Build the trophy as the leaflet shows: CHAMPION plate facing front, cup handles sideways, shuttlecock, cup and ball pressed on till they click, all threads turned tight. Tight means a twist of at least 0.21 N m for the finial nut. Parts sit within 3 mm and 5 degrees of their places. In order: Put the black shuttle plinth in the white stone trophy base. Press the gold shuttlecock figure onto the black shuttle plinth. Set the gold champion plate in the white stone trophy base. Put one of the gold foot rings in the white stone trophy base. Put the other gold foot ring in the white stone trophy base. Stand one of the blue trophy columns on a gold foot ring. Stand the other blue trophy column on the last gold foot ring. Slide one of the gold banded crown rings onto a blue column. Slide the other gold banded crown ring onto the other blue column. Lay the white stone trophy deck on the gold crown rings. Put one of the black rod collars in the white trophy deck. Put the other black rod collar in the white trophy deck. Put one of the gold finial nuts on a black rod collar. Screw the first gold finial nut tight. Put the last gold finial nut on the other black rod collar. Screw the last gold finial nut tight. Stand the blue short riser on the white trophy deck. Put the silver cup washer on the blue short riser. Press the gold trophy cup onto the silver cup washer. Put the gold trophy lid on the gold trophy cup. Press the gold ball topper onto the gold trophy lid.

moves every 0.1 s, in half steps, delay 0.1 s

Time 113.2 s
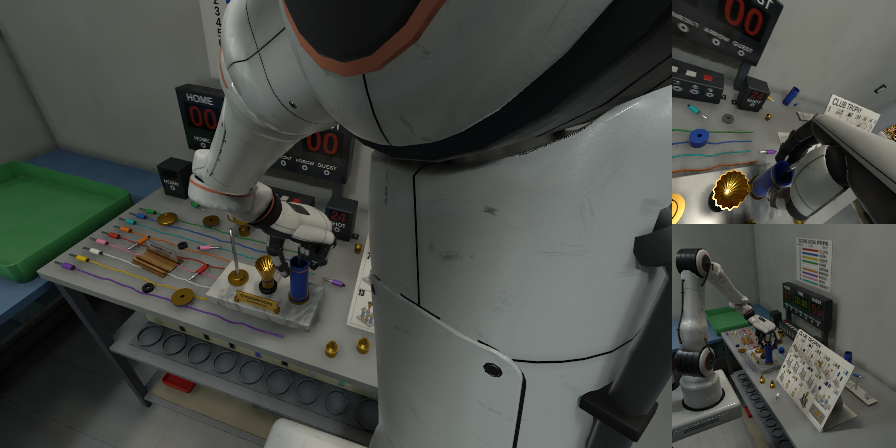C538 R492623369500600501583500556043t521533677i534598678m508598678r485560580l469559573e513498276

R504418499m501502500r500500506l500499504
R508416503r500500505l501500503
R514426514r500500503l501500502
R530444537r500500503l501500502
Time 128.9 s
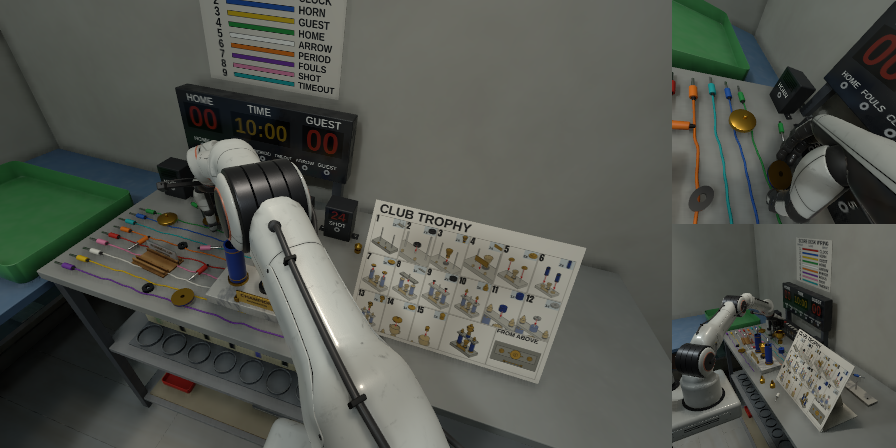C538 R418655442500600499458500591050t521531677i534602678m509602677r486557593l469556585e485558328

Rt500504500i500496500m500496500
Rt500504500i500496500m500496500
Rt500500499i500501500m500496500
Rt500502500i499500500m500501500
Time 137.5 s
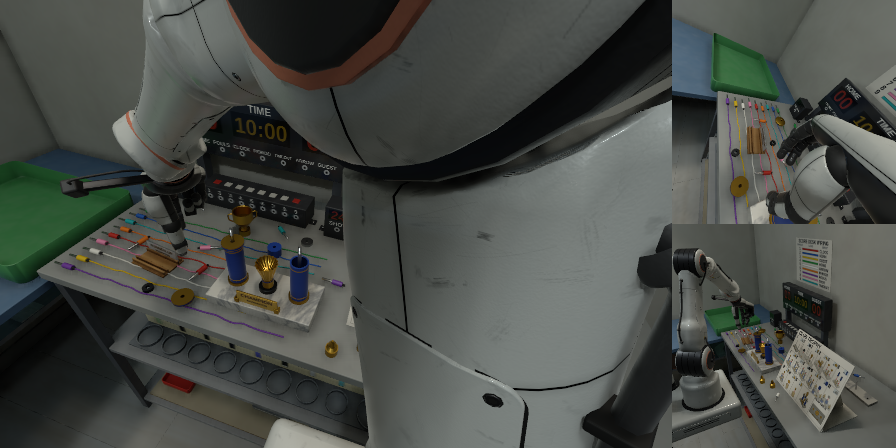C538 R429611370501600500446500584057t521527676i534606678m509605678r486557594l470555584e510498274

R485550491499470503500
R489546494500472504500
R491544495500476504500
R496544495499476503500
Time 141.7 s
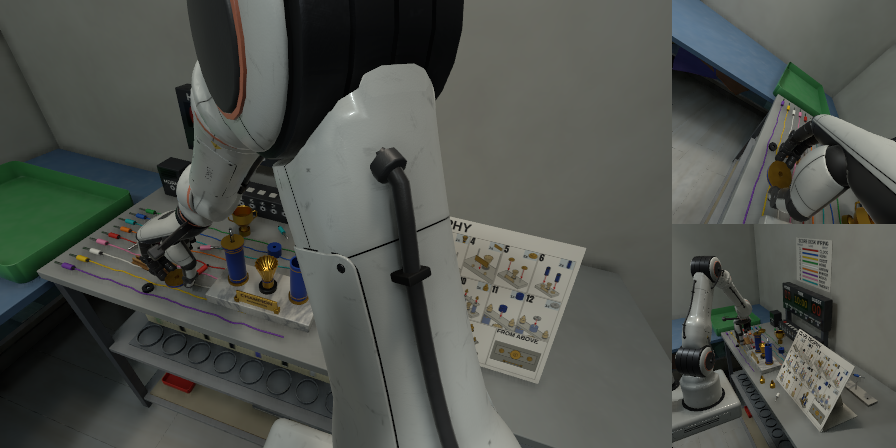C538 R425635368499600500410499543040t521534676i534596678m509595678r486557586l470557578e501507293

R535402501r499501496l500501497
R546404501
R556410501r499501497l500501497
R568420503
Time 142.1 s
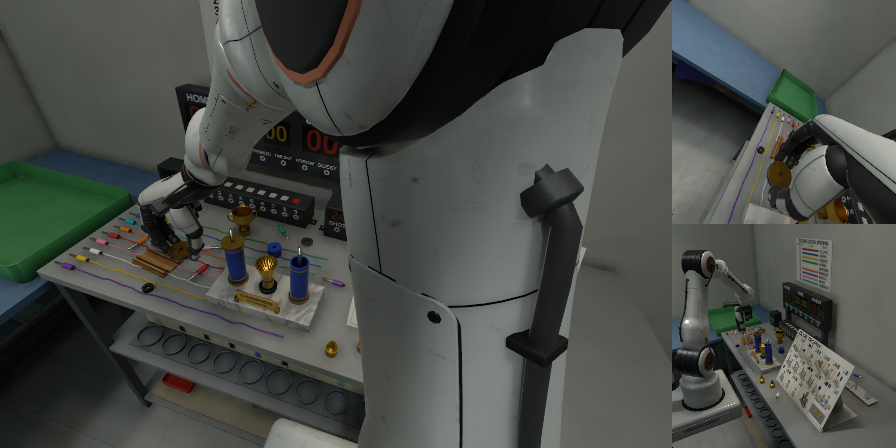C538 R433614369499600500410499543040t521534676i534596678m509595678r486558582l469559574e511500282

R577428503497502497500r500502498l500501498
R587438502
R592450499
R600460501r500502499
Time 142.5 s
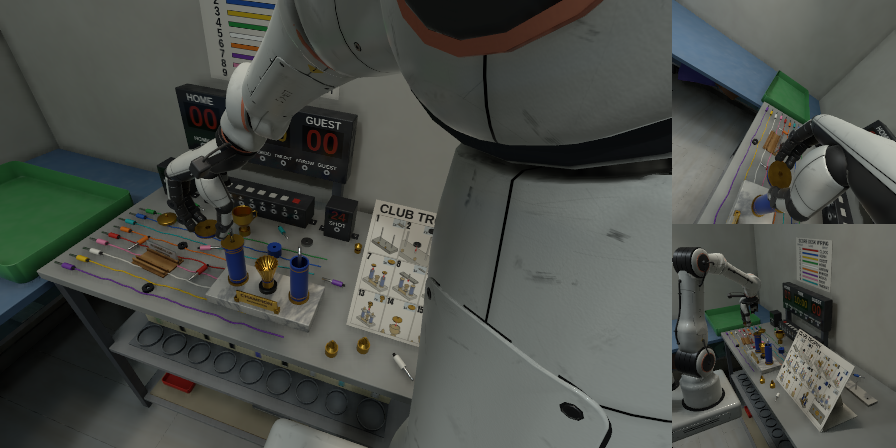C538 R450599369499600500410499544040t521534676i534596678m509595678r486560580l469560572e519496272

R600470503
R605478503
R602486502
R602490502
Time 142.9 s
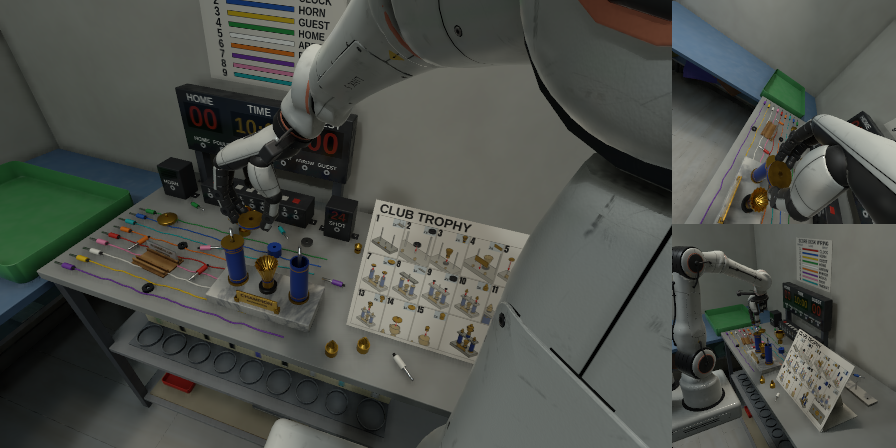C538 R472593369499600500410499544040t521534676i534596678m509595678r486561579l469560572e525495265

R595498500
R575516500
R554532500
R529538501
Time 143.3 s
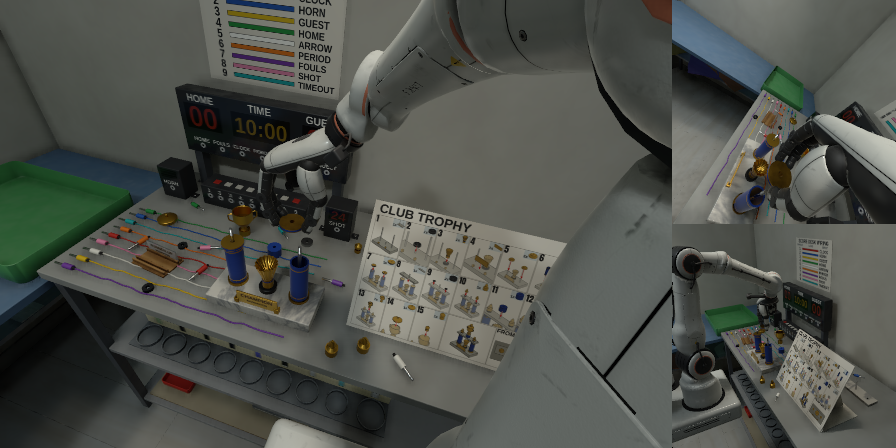C538 R490595369499600500410499544040t521534676i534596678m509595678r486561579l469560572e527495263

R511536500
R503522497
R501506497
hold
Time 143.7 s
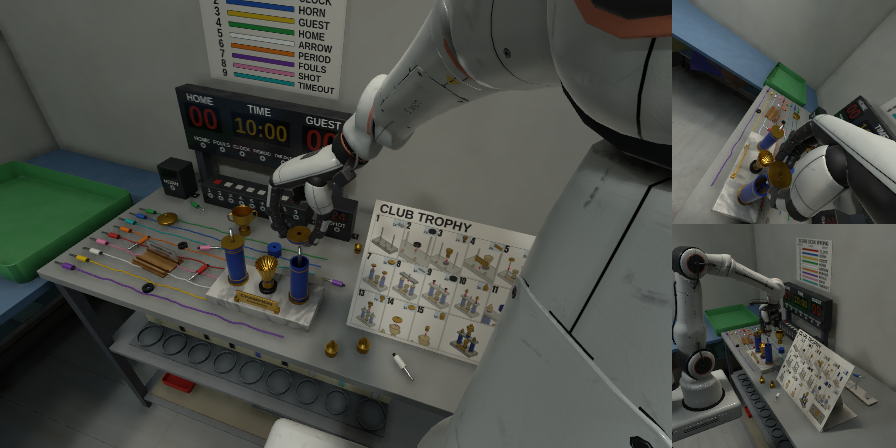C538 R492601370500600499410500544040t521534676i534596678m509595678r486561579l469560572e527495266

hold
R502506499
R501516497
R501518497
R501514497
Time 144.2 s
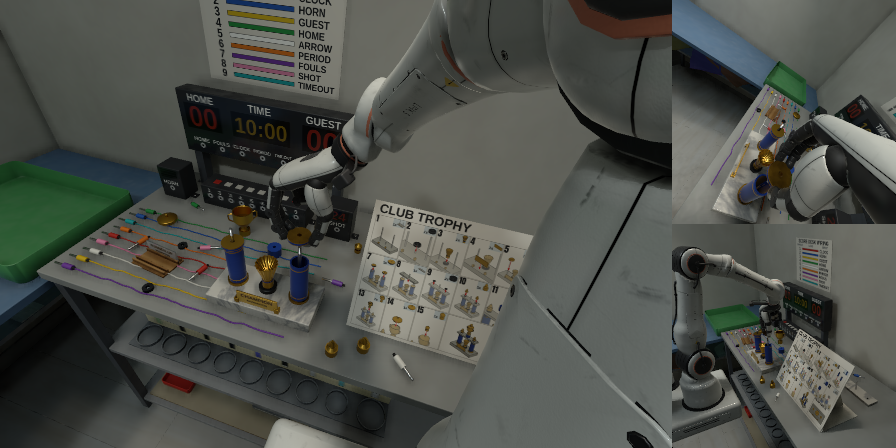C538 R492603370500600499410500544040t521534676i534596678m509595678r486561579l469560572e527495267

R504512499
R503510497
R501510497
R501510497
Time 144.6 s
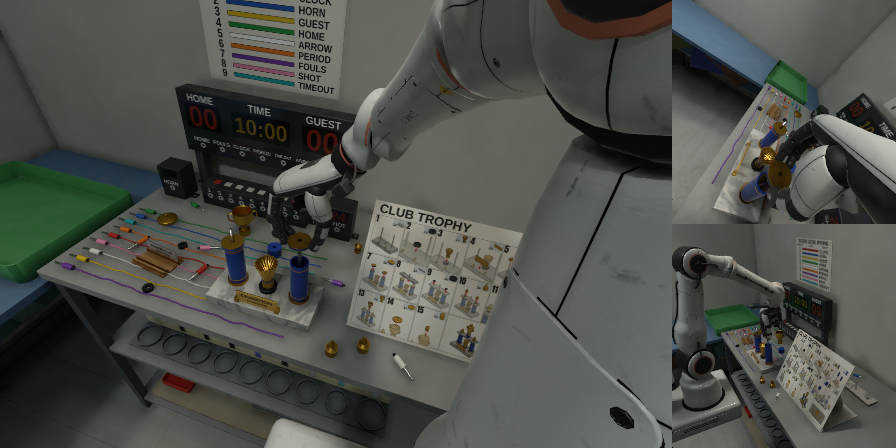C538 R492606370500600499410500544040t521534676i534596678m509595678r486561579l469560572e527495268

R502506499
hold
hold
hold
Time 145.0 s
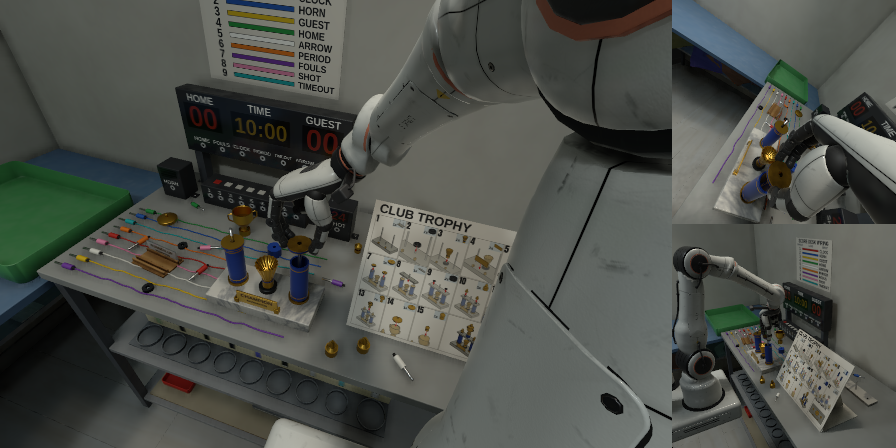C538 R492608370500600499410500544040t521534676i534596678m509595678r486561579l469560572e527496269

R501508497
R501518497
R501528497
R501532497
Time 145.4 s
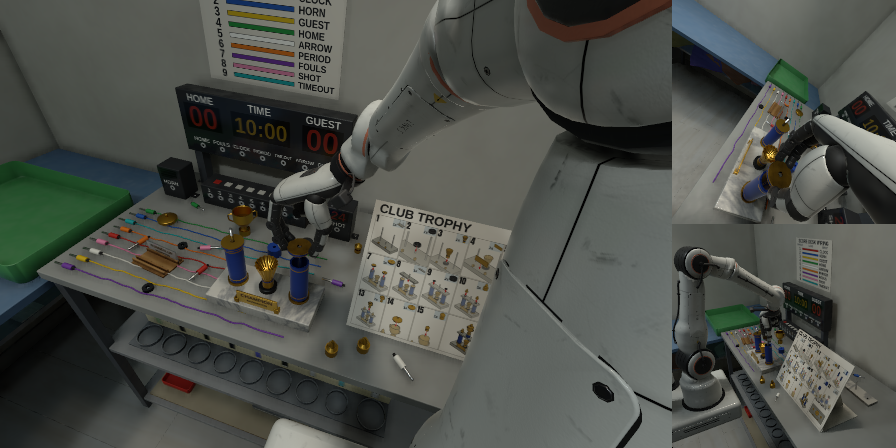C538 R492611370500600499410500544040t521534676i534596678m509595678r486561579l469560572e527496270

R501534497
R501530497
R501524497
R501518497
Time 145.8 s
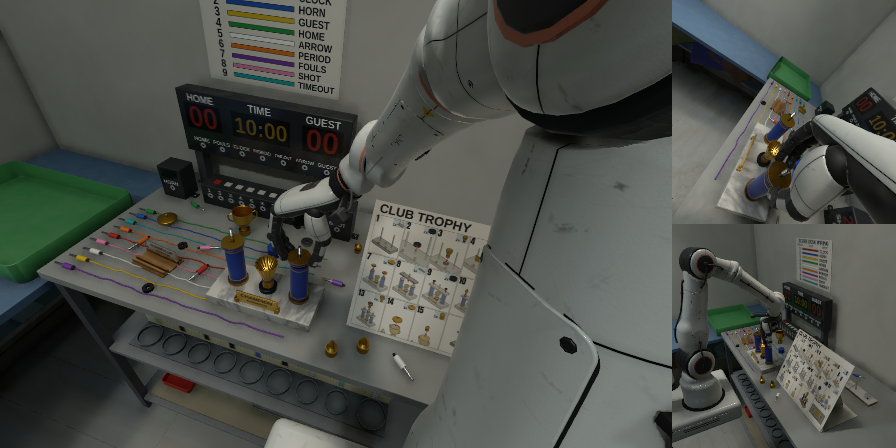C538 R492618370500600499410501544040t521534676i534596678m509595678r486561579l469560572e527497274

R501510497
hold
hold
R501502497499500498500t501511498i499494499m500496499
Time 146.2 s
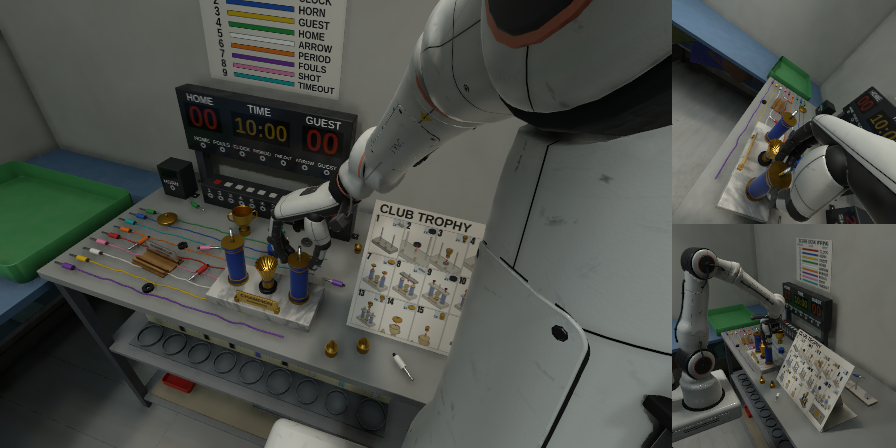C538 R492620370500600499410500544040t521534676i534596678m509595677r486561579l469560572e527497276

R501500497t500499500i500499500m500499500
Ri500501500m500501500
R502498499t500499500i500502500m500502500
Rt500499500i500503500m500503500
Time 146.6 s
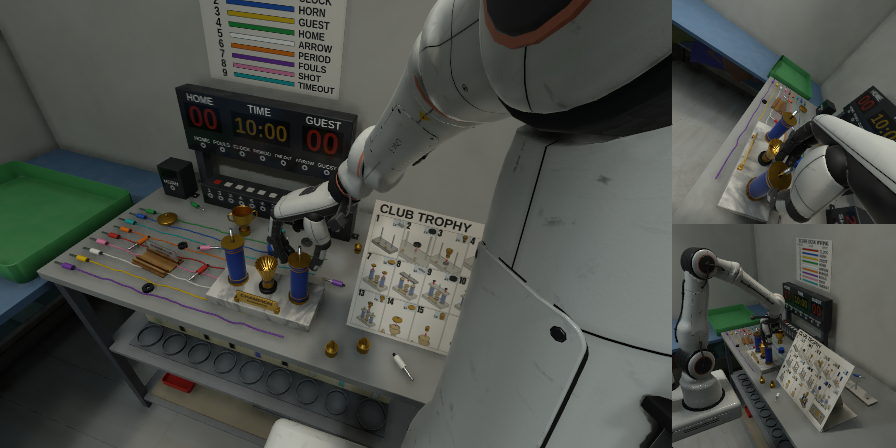C538 R492620370500600499410501544044t521532677i534597679m509596678r486561579l469560572e527497275

R501494497t500498500i500503500m500503500
R501476497t500493500i500508500m500508500r500497504l501498504
R501452497t501495500r500496505l500498504
R502426499t501498500i500504499r500497509l501497508
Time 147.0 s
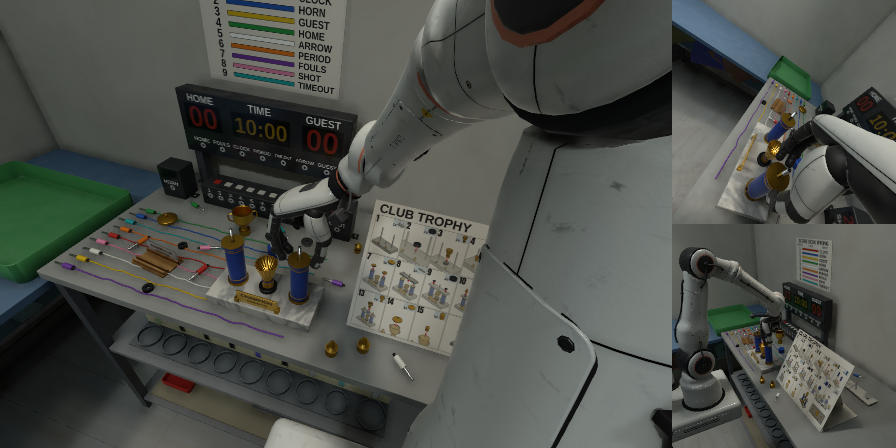C538 R492616370501600499410501544054t521528677i534603679m509602678r486559582l469558574e527497274

R506412500500502500500m500502500r500499506l500499505
R519402505498506501500t500495500i500505500m500506500l500500505
R538404513496510501500t500489500i500511500m500512500r500500503l500500502
R562418520494514502500t500484500i500516500m500516500r500500503l500500502
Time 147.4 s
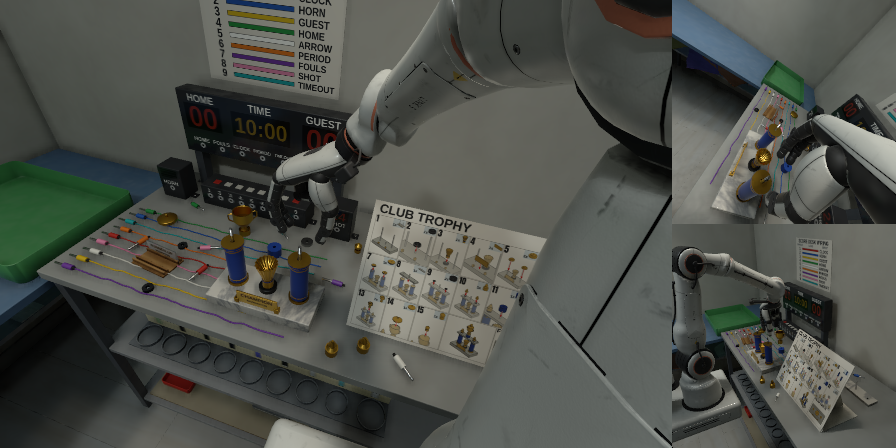C538 R495597371500600499411500547063t521525677i534608678m509608678r486557589l469557581e527495265

R583438525494514502500t500483500i500517500m500517500r500500503l501500502
R596456530494512502500t500482500i500518500m500517500r500500503l501500502
R604470533494512502500t500487500m500513500
R607482535496512501500l500499501
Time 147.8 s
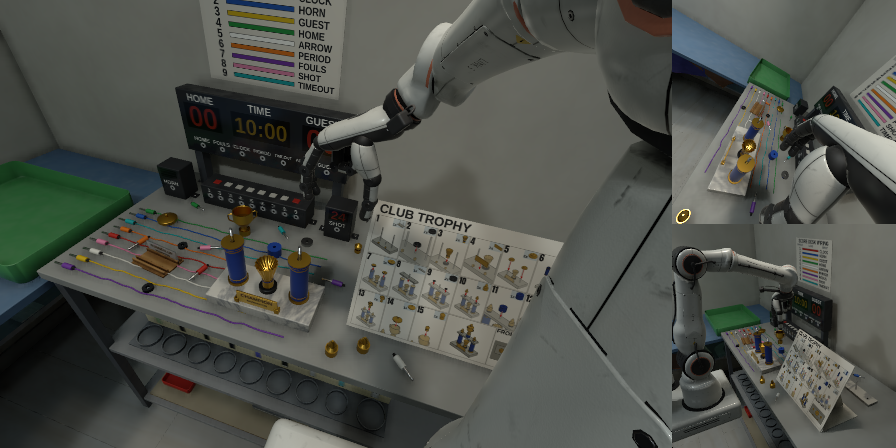C538 R513584376497600497416499555106t521503677i534630678m509630678r486557593l470557583e529495265

R609490534496512500500l500499501
R608496532496514500500
R609500534496514500500
R609502534496512501500
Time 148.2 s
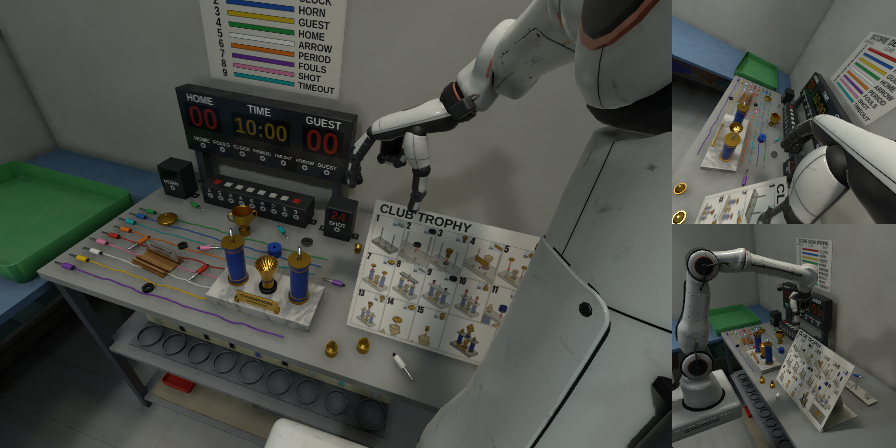C538 R536582384495600494422500563114t521498677i534634678m509635678r486557593l469556584e534497274

R606500533496512501500
R608500532498514501500
R606500533498514501500
R605502531498512501500
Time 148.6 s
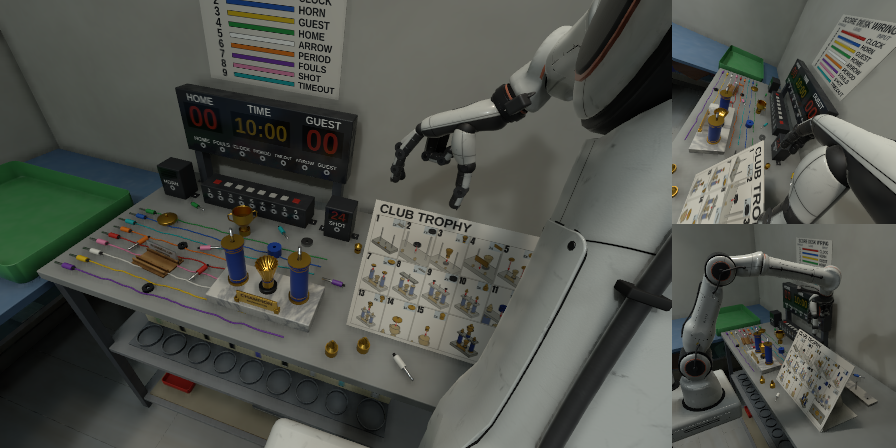C538 R556582390492599492428500569114t521498677i534634678m509635678r486557593l469556584e543501285

R603506532498512501500
R606512533498514501500
R603520532498512501500
R598530529500512500500
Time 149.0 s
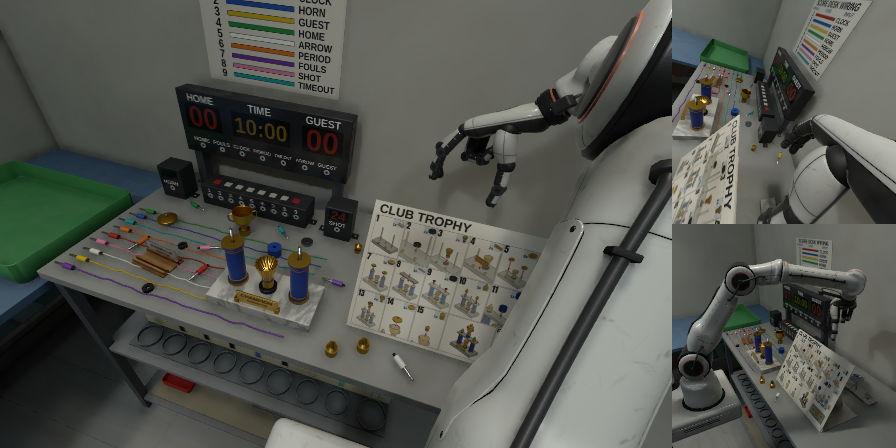C538 R582584398489599491436500577114t521498677i534634678m509635678r486557593l469556584e555510296

R596542528500514500500
R588556527498514501500
R579570524499512503500
R565584521501512502500
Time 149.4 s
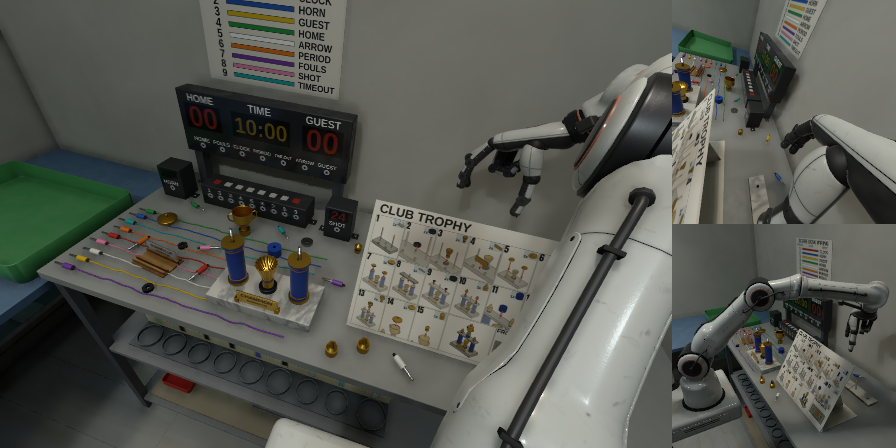C538 R602594405486598490443500582114t521498677i534634678m509635678r486557593l469556584e568523305

R552592516500514500500
R539598510500514500500
R526602507501512502500
R513590506502510499500
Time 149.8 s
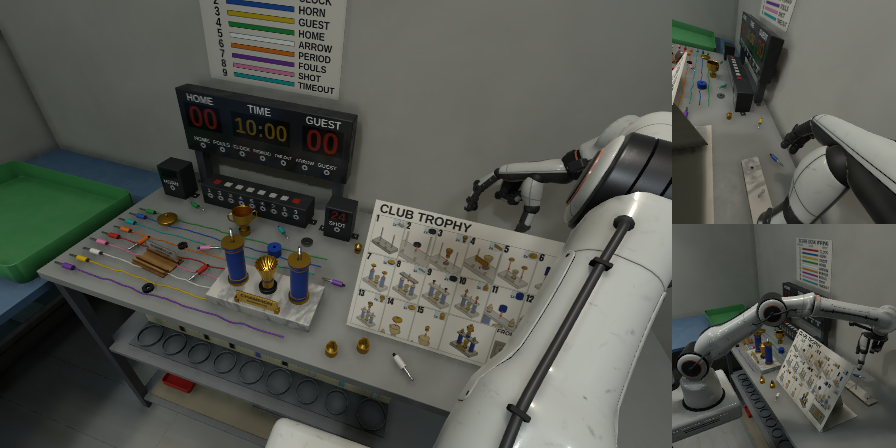C538 R613615408482598490452500588114t521498677i534634678m509635678r486557593l469556584e577536311

R507578501502510499500
R502560499
R499546498502504499500
R497524499
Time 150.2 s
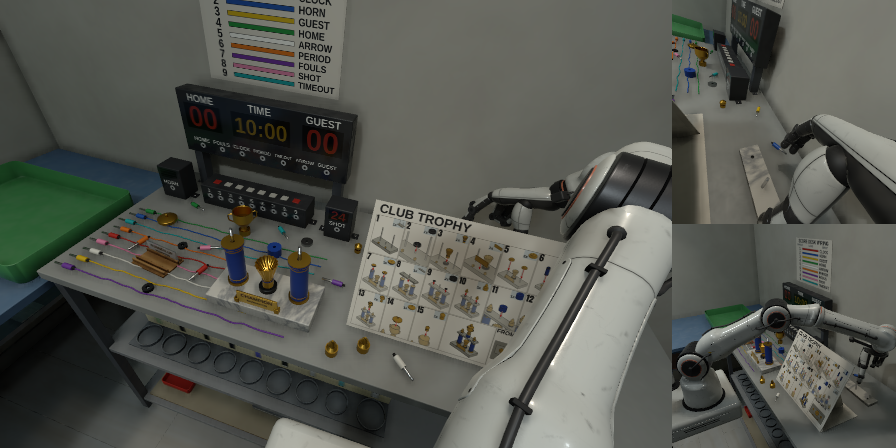C538 R615631409480598491456500590114t521498677i534634678m509635678r486557593l469556584e580541313

hold
hold
hold
hold
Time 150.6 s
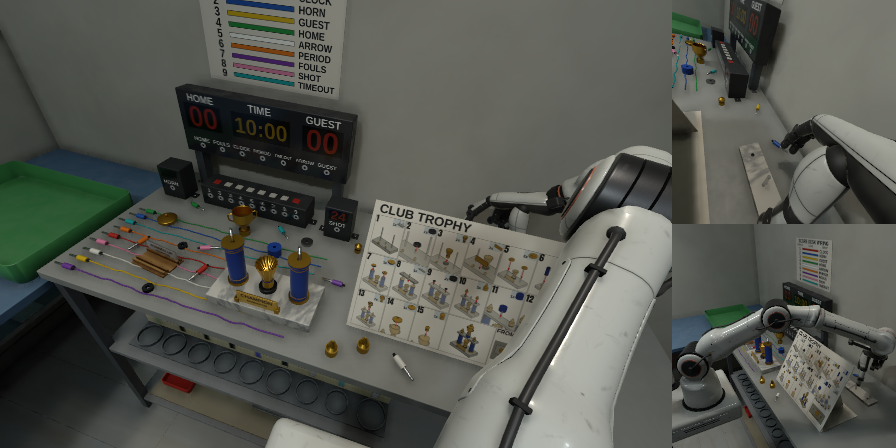C538 R615633409481598491457500590114t521498677i534634678m509635678r486557593l469556584e580542313

hold
R497498499
R496498500
hold
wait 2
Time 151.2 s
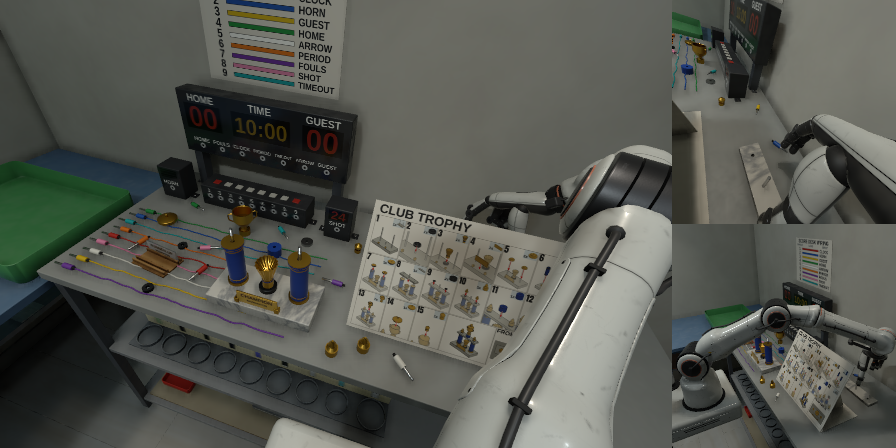C538 R614633409481598491457500590114t521498677i534634678m509635678r486557593l469556584e580541313

R499514496
R499532496
R499544496
R499546498
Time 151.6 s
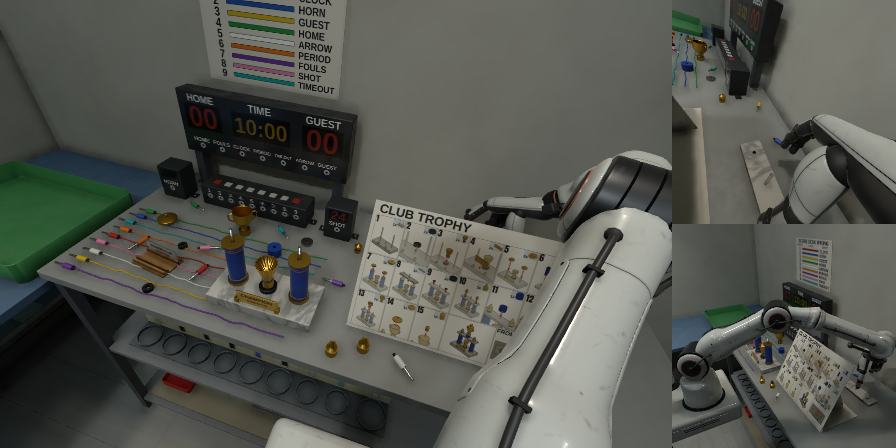C538 R614638409481598491457500590114t521498677i534634678m509635678r486557593l469556584e580543313

R497546499
R497546499
R497542499
R499534498
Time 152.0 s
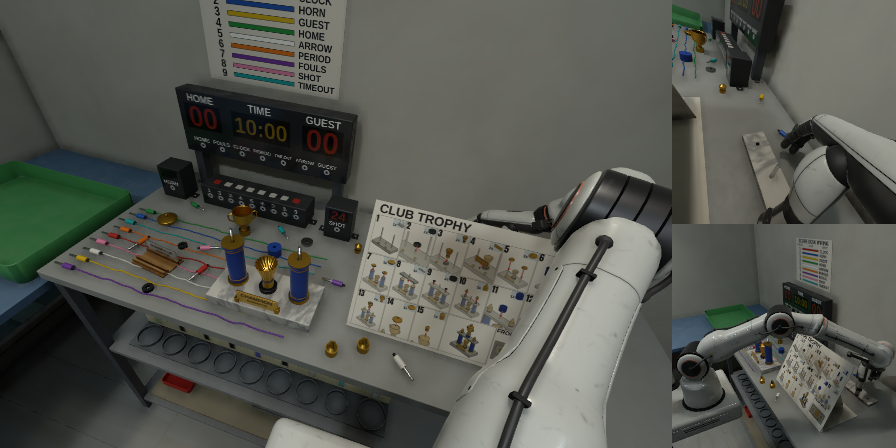C538 R614648409480598491457500590114t521498677i534634678m509635678r486557593l469556584e582547315

R499526498
R499520498t500502500i500499500m500498500
R505510507503504497500t500505500i499497500m500497500
R510502513504508494500t500502500i500498500m500498500
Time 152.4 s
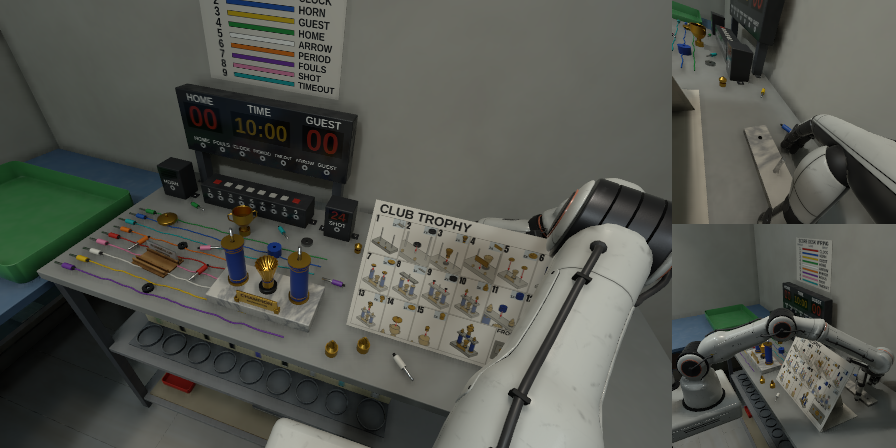C538 R614654409481598492458499591113t521499677i534633678m510634678r486557593l469556584e583551316

R512500514503510492500t500502500m499498500
R515498516503510492500t500508501i500496501m499496501r500500497l501500497
R515498516501510493500t499515501i499493501m499493500r500500496l501501496
R513500516501510493500t499515501m500493500r500500496
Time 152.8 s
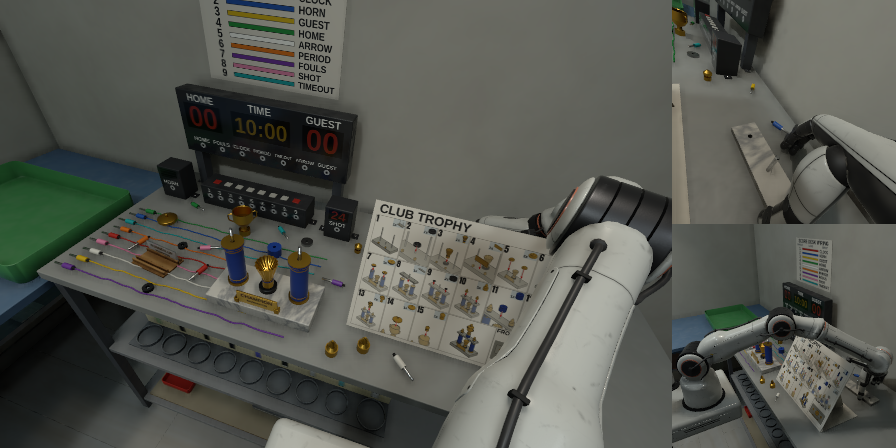C538 R618654413485599495465499594105t523503677i534630679m509630678r486557592l470556583e582550316

R510500515503510492500t499515500i499494500m500494499r500500496l501501496
R509500516503508492500t500507500i500498500m500498500r500500496
R509498516503508492500t500506500i500498500m500499500r500500496l501501497
R509498518503510492500t500501500i500501500m500501501r499501496l500501497
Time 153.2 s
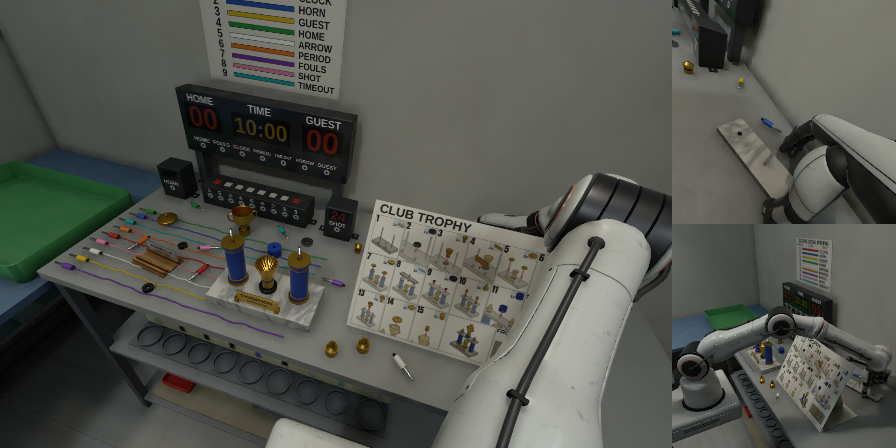C538 R621655417489599497471499596086t522516678i533623679m509623677r486557587l470557578e581549316

R509498516501510493500t499504500i500499500m500499500r499501496l500501497
R507498517501510493500t499502500i500501500m500501500r499501496l500501497
R507498517503510490500t499504500i500499500m500499500r500501496l500501497
R507498517503508490500t499501500i500501500m500501500l500501497
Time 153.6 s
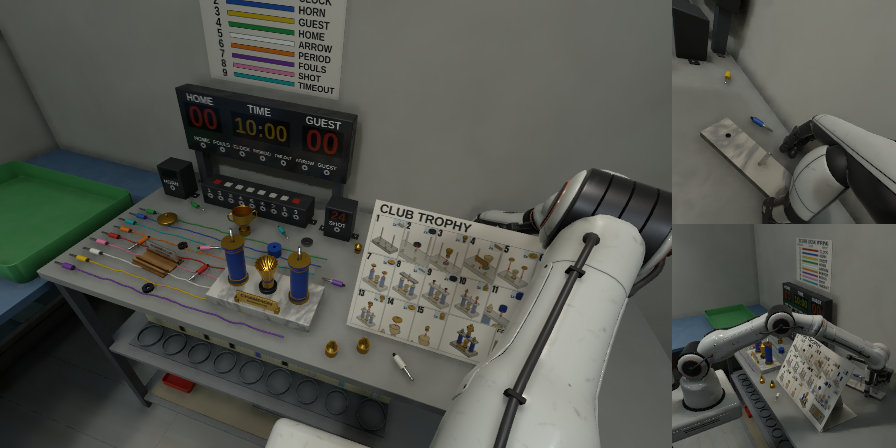C538 R623655421494600499479500598085t523517678i533623679m509623677r486558582l469559574e580548317

R504498516501508493500t499503500i500499500m500499500r500502498
R503498514501508493500t500505500i500499500m500499500
R497498499502506495500t500515498i500489499m500489499r499502499
R491498484i500489499m500489499r499502499
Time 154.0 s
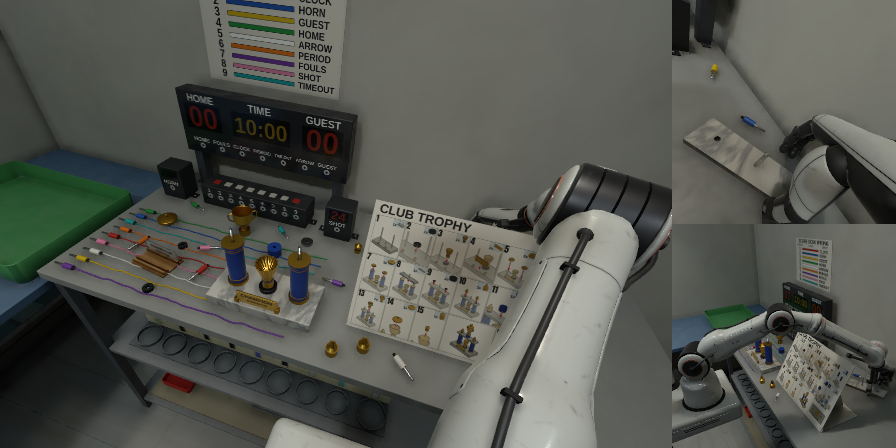C538 R625655424499600500485500599083t522518678i533622679m509622677r486560580l469559572e578547318

R492498486t501515497i500488499m500488499
Rt499490500i501502500m500502501r500497514l502496512
Rt499482500i501506500m500506501
Rt499480501m500507501l501497510
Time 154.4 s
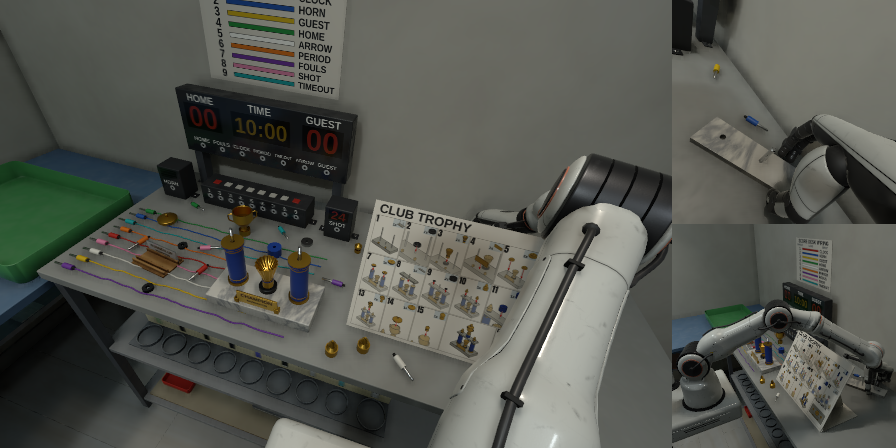C538 R624655422500600501486499599066t522525676i533613678m509613677r486558586l470556578e577544317

Rt500493500r500500503
R495498498500498500500t500506500i500496500m500496500r500500501l500500501
R487496499500496500500t501510500i500497500m500498500
R478496498500496500500t500503500i500499500m500499500
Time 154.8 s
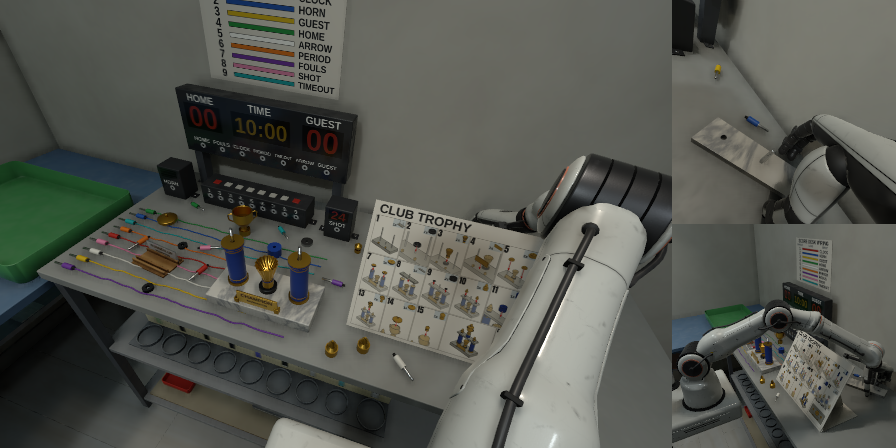C538 R623655422499600500485499599078t521516676i534615678m509616678r486557593l470555584e577544317

R470496495500496500500t500501500i500499500m500499500
R467498494t500508500i500495500m500495500r500500498l500501498
R467500494t500502500i500498500m500497500r500500501l500500501
R469500493t500507500i500496500m500497500r500500499l500500499
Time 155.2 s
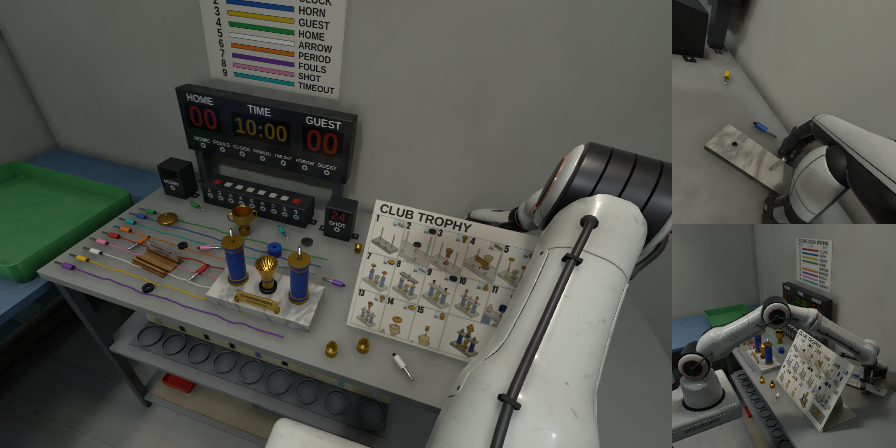C538 R617655421500600501483499598068t521523677i534612678m509612678r486557593l470556584e574541317

R478500494t500497500i500501500m500501500r500500501l500500501
R485500495t500497500
R492504497
Ri500501500
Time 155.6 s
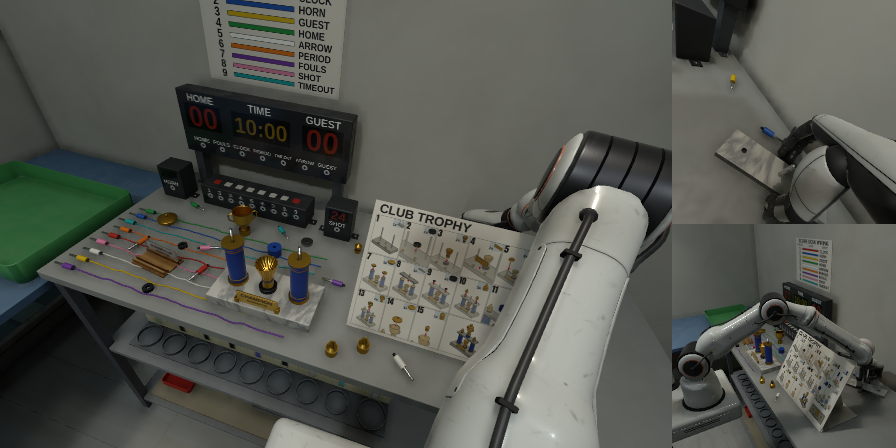C538 R613655421500600501483499598069t521522676i534612678m509612678r486557593l469556584e572538316

Rl501500500
Rt500498500
hold
Ri500502500
Rt500504500i500496500m500496500
R499500498t500505500i500495500
Rm500495500
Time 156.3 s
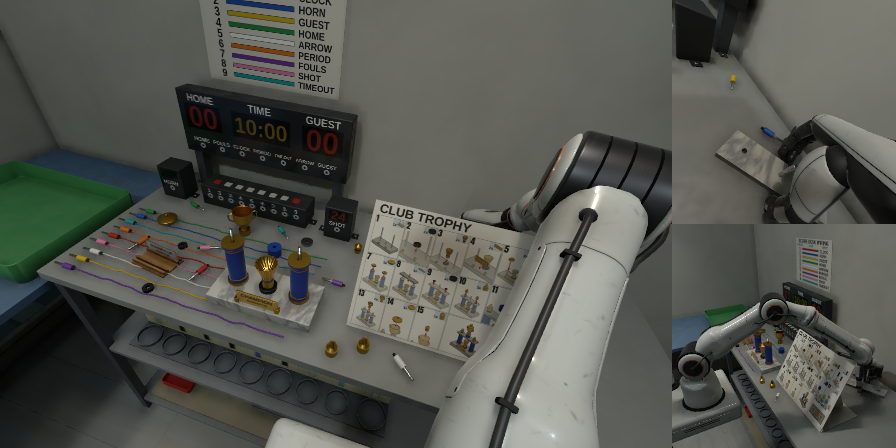C538 R613655421499600500482499598068t521521676i534611678m509611678r486557593l470556584e572538316

Rt500504500i500495500m500495500
Rt500504500i500495500
R499502498i500495500m500496500
Rt500504500i500495500m500496500
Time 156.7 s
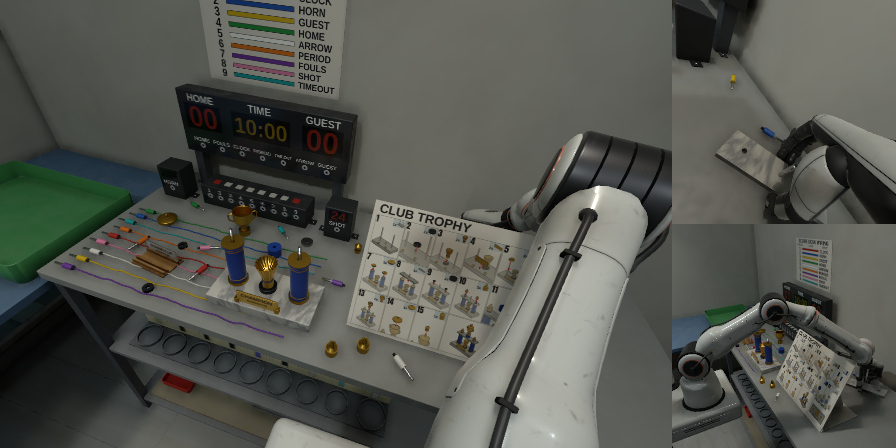C538 R613655421499600500482500598058t521526676i534604678m509605678r486557593l470556584e572538316

Rt500504500i500495500m500496500
Rt500504500i500495500m500496500
R499502496i500498500m500499500
Rt501516497i499493498m500494498r500500497l500500498
Rt502527494i498488497m500489496r500500496l501500496
Rt503531492i498485496m499486495r500500496
